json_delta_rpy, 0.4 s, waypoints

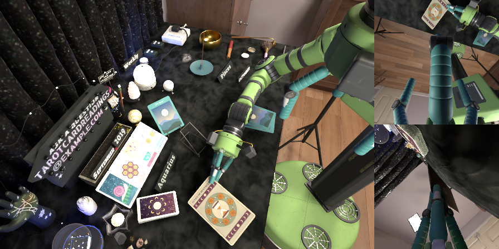R 562 -104 66, 71 60 -36, -35 -14 -93, 4. L 477 18 456, 0 0 -100, 0 -100 0, 102. Camera 733 127 715, -23 -56 -80, -91 40 -2

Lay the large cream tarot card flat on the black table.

{"right": {"position": {"x": -0.7, "y": -0.9, "z": -27.7}, "grip": 0.00}, "left": {"position": {"x": -0.1, "y": -0.1, "z": 0.0}}}
